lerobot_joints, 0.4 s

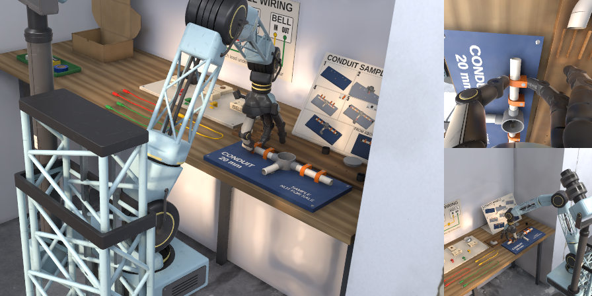R joints 4 21 25 104 -10 57 23, 652 167 44, 0 0 -100, 100 3 0, 30, tips 0 -28 175, 30 94 176, 0 25 177, -30 94 176. Torso joints 296. Base. Camera -760 -1022 896, 66 62 -43, 71 -71 5
{"j1.pos": 4.4, "j2.pos": 21.2, "j3.pos": 24.9, "j4.pos": 104.3, "j5.pos": -10.2, "j6.pos": 56.6, "j7.pos": 22.9, "grip.pos": 19, "thumb_x.pos": 0.0, "thumb_y.pos": -28.0, "thumb_z.pos": 175.3, "index_x.pos": 30.3, "index_y.pos": 94.2, "index_z.pos": 176.2, "middle_x.pos": 0.0, "middle_y.pos": 24.9, "middle_z.pos": 177.0, "ring_x.pos": -30.3, "ring_y.pos": 94.1, "ring_z.pos": 175.9, "t1.pos": 295.8, "forward.pos": 0.0, "left.pos": 0.0, "turn_left.pos": 0.0}

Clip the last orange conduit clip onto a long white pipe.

{"j1.pos": 4.1, "j2.pos": 22.6, "j3.pos": 24.7, "j4.pos": 103.9, "j5.pos": -10.4, "j6.pos": 56.9, "j7.pos": 23.0, "grip.pos": 10, "thumb_x.pos": 0.0, "thumb_y.pos": -7.0, "thumb_z.pos": 167.3, "index_x.pos": 30.3, "index_y.pos": 95.0, "index_z.pos": 176.0, "middle_x.pos": 0.0, "middle_y.pos": -3.9, "middle_z.pos": 165.8, "ring_x.pos": -30.3, "ring_y.pos": 94.2, "ring_z.pos": 175.8, "t1.pos": 295.3, "forward.pos": 0.0, "left.pos": 0.0, "turn_left.pos": 0.0}
